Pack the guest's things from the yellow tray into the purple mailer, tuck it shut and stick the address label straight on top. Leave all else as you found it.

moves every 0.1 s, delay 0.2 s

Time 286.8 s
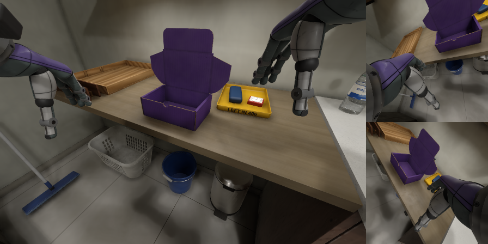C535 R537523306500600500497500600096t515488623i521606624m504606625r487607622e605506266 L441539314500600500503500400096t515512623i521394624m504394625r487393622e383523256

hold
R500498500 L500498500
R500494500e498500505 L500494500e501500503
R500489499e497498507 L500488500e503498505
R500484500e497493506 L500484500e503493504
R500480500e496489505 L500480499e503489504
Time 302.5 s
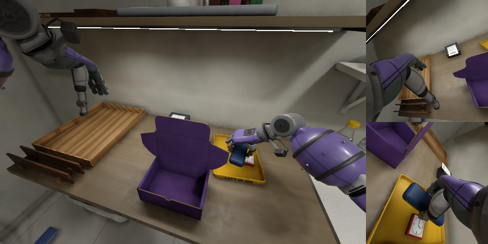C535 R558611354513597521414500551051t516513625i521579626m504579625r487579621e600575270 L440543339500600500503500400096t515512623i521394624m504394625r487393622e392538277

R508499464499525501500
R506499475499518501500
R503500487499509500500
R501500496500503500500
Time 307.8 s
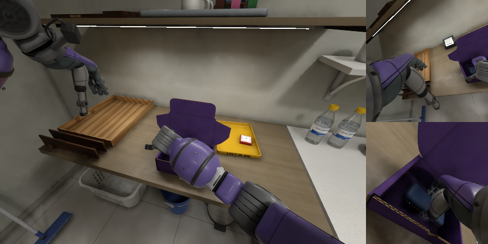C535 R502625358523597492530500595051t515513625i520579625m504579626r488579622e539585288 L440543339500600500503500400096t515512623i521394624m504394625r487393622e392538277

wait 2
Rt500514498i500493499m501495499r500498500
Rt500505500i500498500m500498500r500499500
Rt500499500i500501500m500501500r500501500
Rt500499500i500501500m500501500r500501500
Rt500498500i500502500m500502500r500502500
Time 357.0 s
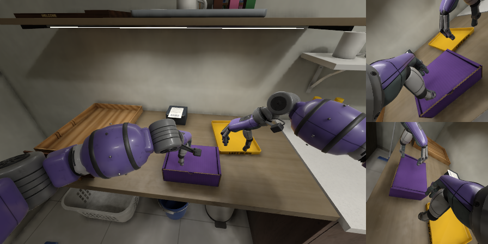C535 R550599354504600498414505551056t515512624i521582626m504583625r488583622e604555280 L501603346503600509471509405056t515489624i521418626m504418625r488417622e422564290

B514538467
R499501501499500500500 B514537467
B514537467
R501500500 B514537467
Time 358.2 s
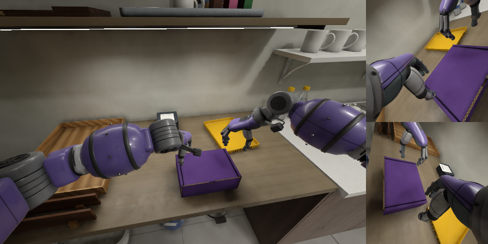C535 R550599354504600497414505551056t515512624i521582626m504583625r488583622e604555280 L501603346503600509471509405056t515489624i521418626m504418625r488417622e422564291

B507519484
B506516486
B504512489
B503509492
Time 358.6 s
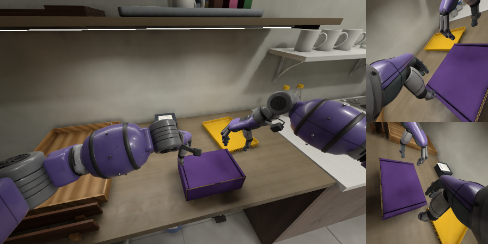C535 R550599354504600497414505551056t515512624i521582626m504583625r488583622e603555280 L501603346503600509471509405056t515489624i521418626m504418625r488417622e422564291

B502506495
hold
hold
hold
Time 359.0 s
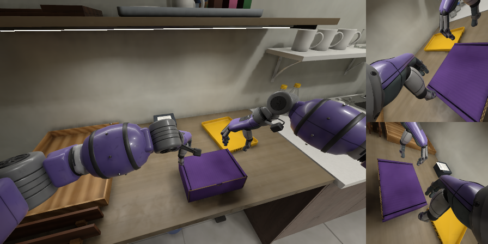C535 R550599354504600497414505551056t515512624i521582626m504583625r488583622e603555279 L501603346503600509471509405056t515489624i521418626m504418625r488417622e421564292

L496498511505497500500t500497500i500502500m500503500r500503500
L489495524510493500500t500491500i500508500m500505500r500508500
L485494535514490499500t500494500i500510500m500505500r500505500
L483494542517488499500t500496500i500506500m500505500r500505500
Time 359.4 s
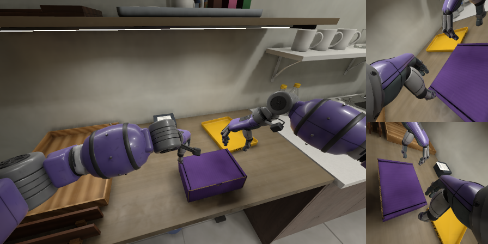C535 R550599354504600497414505551056t515512624i521582626m504583625r488583622e603555280 L499603349502599514474514405054t515488624i521419626m504419625r488419622e421564292

L482497545519486500500t500497500i500503500m500505500r500504500e507506500
L482502546520486500500t500497500m500505500e511509501
L482509545519487499500t499500500i500502500m500501500e515513500
L482515545519487499500t500496499i500504499m500501499e522517499
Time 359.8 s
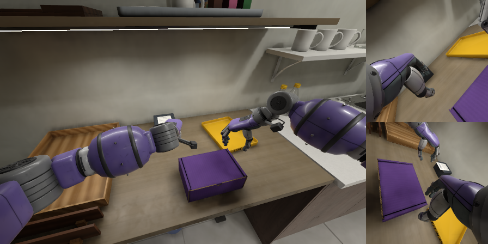C535 R550599354504600497414505551056t515512624i521582626m504583625r488583622e603555279 L492601369498592538492538408040t515482624i521427626m504426625r488426622e423566291

L483518544519487499500t500499500i500500499m500501500e529516500
L484521540517488500500t500498500i500499500m500501500
L488518531514491500500
L492512522511493500500
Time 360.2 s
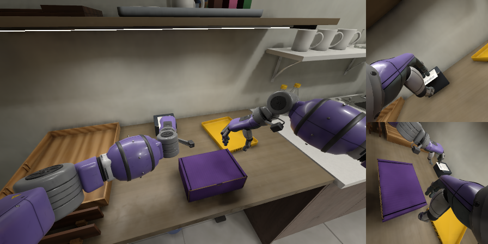C535 R550599354504600497414505551056t515512624i521582626m504583625r488583622e603555279 L484607389490579561509561422036t515479624i521429625m504427625r488427622e432572292

L496507512
hold
hold
hold
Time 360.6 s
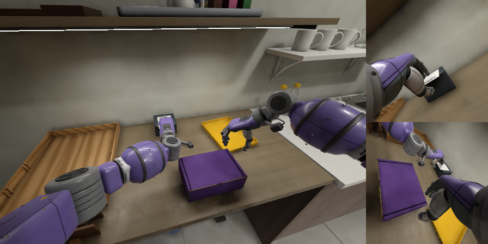C535 R550599354504600497414505551056t515512624i521582626m504583625r488583622e603555279 L480611398484571569515571431036t515479624i521428626m504428625r488427622e444575292

L498501506
L496501513
L497501515
L498501513
L497500512
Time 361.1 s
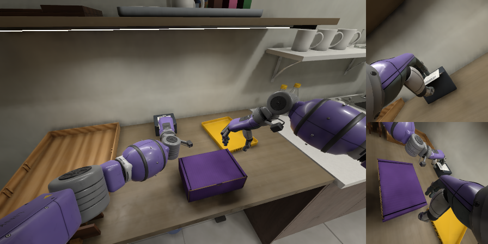C535 R550600354504600497414505551056t515512624i521582626m504583625r488583622e603555279 L480611400484571569515571431036t515479624i521428626m504428625r488427622e446574293

L497499510
L499500506
hold
hold
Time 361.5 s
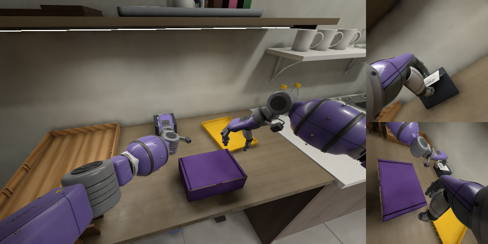C535 R550600354504600497414505551056t515512624i521582626m504583625r488583622e603555279 L479611405484571569515571431036t515479624i521428626m504428625r488427622e452572294

hold
L500499499t500496500i500506500m500505500r500505500
hold
L500498499t500496500i500506500m500505500r500505500
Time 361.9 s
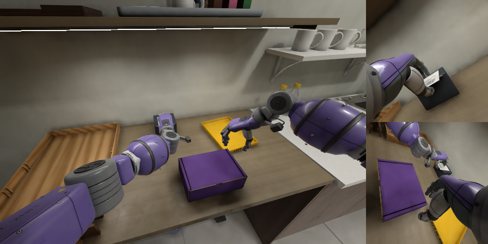C535 R550600354504600497414505551056t515512624i521582626m504583625r488583622e603555279 L479612406484571569515571431036t515479624i521428626m504428625r488427622e453572294

L500497498t500496500i500506500m500505500r500505500
L500497498i500506500m500505500r500505500
L500498498t500496500i500507500m500505500r500505500
L501497497t500496500i500507500m500505500r500505500
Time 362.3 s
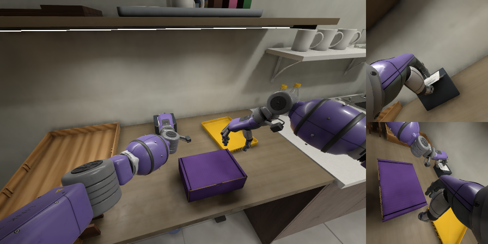C535 R550600354504600497414505551056t515512624i521582626m504583625r488583622e603555279 L479610406484571569515571431025t515474624i521435626m504433625r488433622e452572294

L501497497t500496500i500507500m500505500r500505500
L500497498t500496500i500507499m500505500r500505500
L500498499t499496500i500507499m500505500r500505500
L500498499t499496500m500505500r500505500
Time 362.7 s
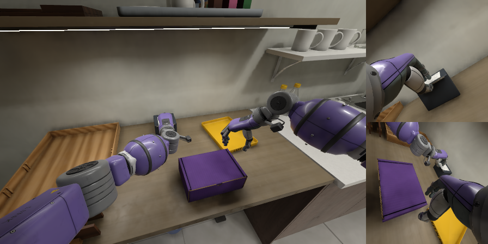C535 R550600354504600497414505551056t515512624i521582626m504583625r488583622e603555279 L479609405484571569515571431013t516470624i521443626m504440625r488439622e449572294

L501498499t500496500m500505500r500505500
L500499499t500495500m500505500r500505500
Lt500495500
Lt500495500
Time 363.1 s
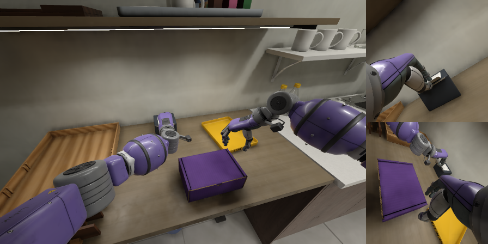C535 R550600354504600497414505551056t515512624i521582626m504583625r488583622e603555279 L479608404484571569515571431002t515465624i521449625m504446626r488445622e448572294

L500500500501500500500t500494500
L500495500504500500500t500494498i500503499m500503499r500505500
L500489499507500501500t501487495i499508497m500505497
L501483497510500503500t502480491i499513495m500508496
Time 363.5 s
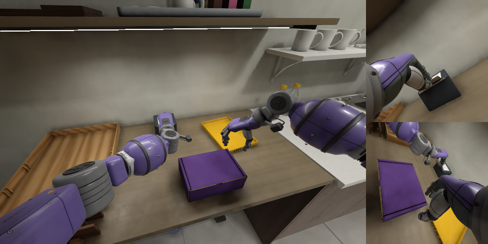C535 R550599354504600497414505551056t515512624i521582626m504583625r488583622e603555280 L479608404484570569515571431000t515462625i521448626m504448626r488449622e448572294

L502479495512500503500t502479491e493498500
L502473493512500503500i499514494m501508496e489496501
L503470491511500502500
L509474482508499502500
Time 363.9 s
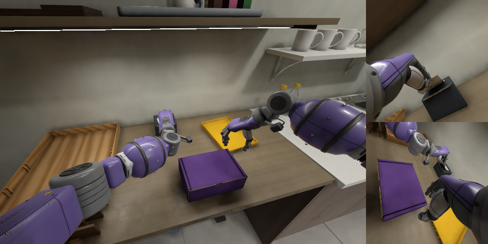C535 R550600354504600497414505551056t515512624i521582626m504583625r488583622e603555279 L479601403482560578513580442000t515460624i521449626m503449625r488453622e445572294

L518481472506499501500
L525491464505499501500
L529499460e502512494
L532503458502500500500e506512494
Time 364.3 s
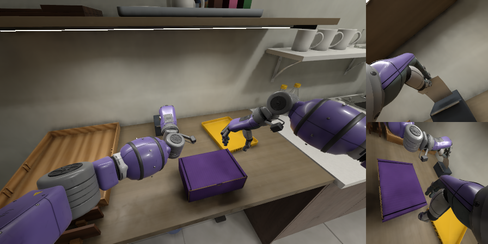C535 R550600354504600497414505551056t515512624i521582626m504583625r488583622e603555279 L483589395480549585511587453000t515460624i522450625m504449625r488453622e440573293

L531504459503499500500e511513493
L532505458e515514492
L531504458502499500500e517513492
L532504458502499500500e520513492
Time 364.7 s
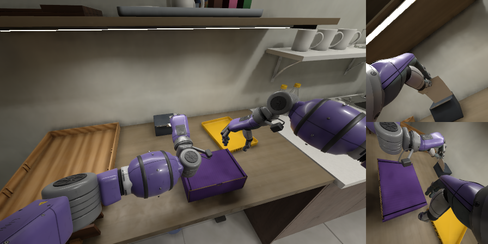C535 R550599354504600497414505551056t515512624i521582626m504583625r488583622e603555279 L496589377480545587511590457000t515460624i522450625m504449625r488453622e442578290

L531504458502499500500e522513491
L531503458503499500500e524512490
L531503458503499500500e526516485
L531504460502499500500e527520479
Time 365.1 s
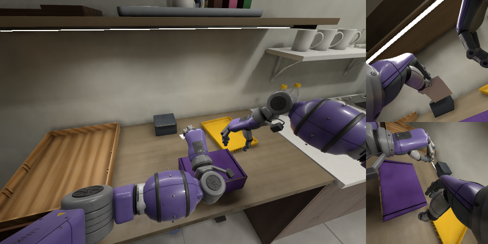C535 R550600354504600497414505551056t515512624i521582626m504583625r488583622e603555279 L510591359479542588512591460000t515460624i522450625m504449625r488453622e450584286

L529503461502499500500e527521474
L525502467e523516477
L518502476501500500500e517510483
L509502488501500500500e509506490
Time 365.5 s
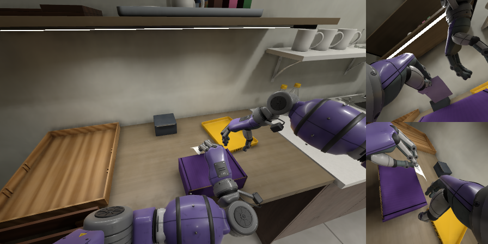C535 R550599354504600497414505551056t515512624i521582626m504583625r488583622e603555279 L523592340477539589513592463000t515460624i522450625m504449625r488453622e462592277

hold
hold
hold
R496504497 L500509500499500500500
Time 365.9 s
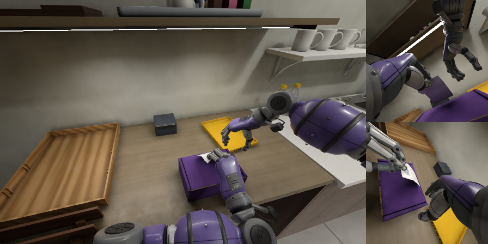C535 R550600354504600497414505551056t515512624i521582626m504583625r488583622e603555279 L528593334477538590513593465000t515460624i522450625m504449625r488453622e467595272

R493508494 L501518498497500500500
R495506495 L502520494496500499500
L503518490494500498500
L502516490492500498500
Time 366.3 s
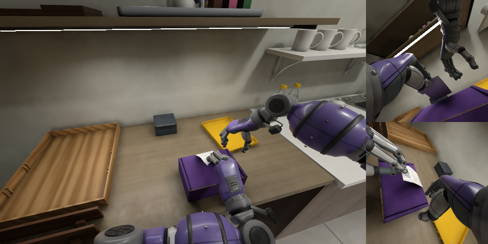C535 R549601352504600497414505551056t515512624i521582626m504583625r488583622e603556279 L528596334477539589513592463000t515460624i522450625m504449625r488453622e467596271

L502514492490500498500t502481492i497514493
L501511495489500497500
L500507499488500497500
L500505501489500497500e499499501
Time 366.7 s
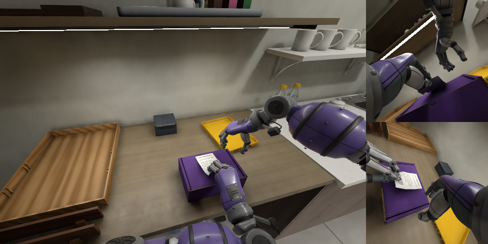C535 R548602352504600497414505551056t515512624i521582626m504583625r488583622e603556279 L529604329478550584515587452000t516460624i523451625m504449625r488453622e468599267

L500503502490500497500t502479492i494513494r501503498
L500501502494500498500
hold
hold
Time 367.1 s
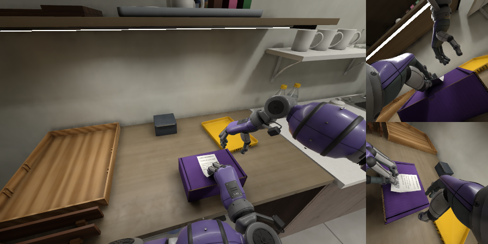C535 R548602352504600497414505551056t515512624i521582626m504583625r488583622e603556279 L529607329481564575519577439000t516461624i525452624m504450625r487452622e468599267

hold
Lt503478491i494513493r501504498
hold
R500499501
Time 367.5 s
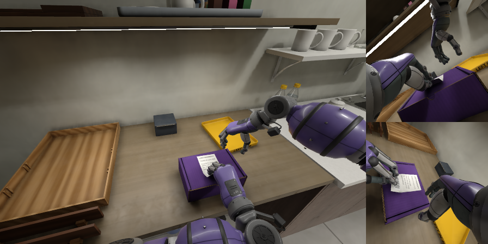C535 R548602352504600497414505551056t515512624i521582626m504583625r488583622e603556279 L529607329481565573520576438000t515462625i525453625m504450625r488452622e468599266

Li497511494
L499501501500500500500
Lt504478491i500509496
Li503507497
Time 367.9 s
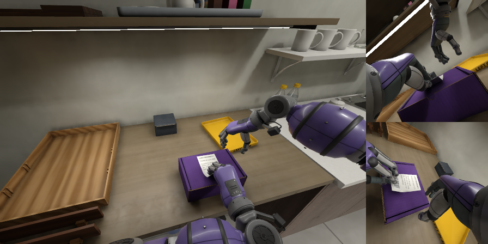C535 R548601352504600497414505551056t515512624i521582626m504583625r488583622e603556279 L529607329482565573520576438000t515461624i520452624m504450625r488452622e468599266

hold
L501500501500499500500i500510496
L502500501500497500500
L502500501500497500500
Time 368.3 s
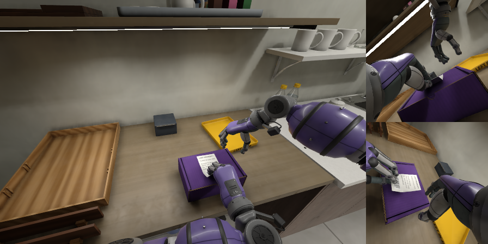C535 R548601352504600497414505551056t515512624i521582626m504583625r488583622e603556279 L529607329482565573519576437000t516461624i521451624m504450625r488452622e468599266

L502501501500497500500i498511495r500505497
L502501501500497500500
hold
Li502508496
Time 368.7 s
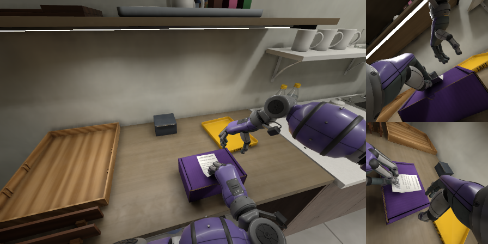C535 R548601352504600497414505551056t515512624i521582626m504583625r488583622e603556279 L530607330478565573521576438000t515461624i520452625m504450625r488452622e471598266

hold
hold
R489502495498500501500 Li499510496
R476504490496501501500
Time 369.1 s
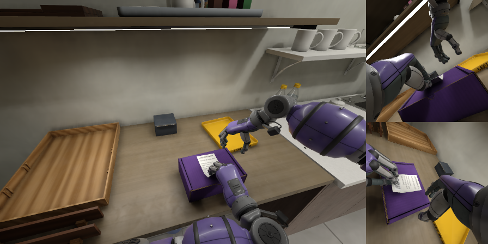C535 R548601352504600497414505551056t515512624i521582626m504583625r488583622e603556279 L530607330477565572522576438000t515461624i520451624m504450625r487452622e472598266

R467506486495501502500
R465507485495501502500
R471511486495501502500
R480515490
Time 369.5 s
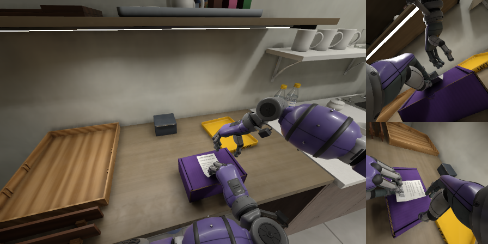C535 R539603348502600492415506552056t515512624i521582626m504583625r488583622e601557281 L530607330477565572522576438000t515461624i519451625m504450625r487453621e472598266

R490515495499500501500
R497512498
Lt502478491i501509496
R500503500
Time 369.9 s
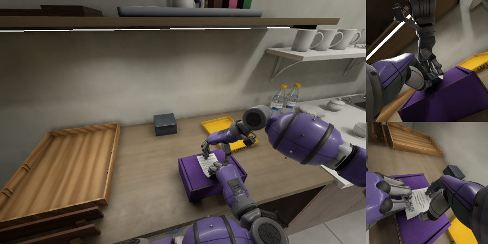C535 R530608344500599488415507552056t515512624i521582626m504583625r488583622e598561282 L530607330478565572522576438000t515461624i519451625m504450625r487453621e472598266

hold
Li499511495
Lt501484494i498508497m501505497r501504498
Lt500494498i499503499m500502499r500501500
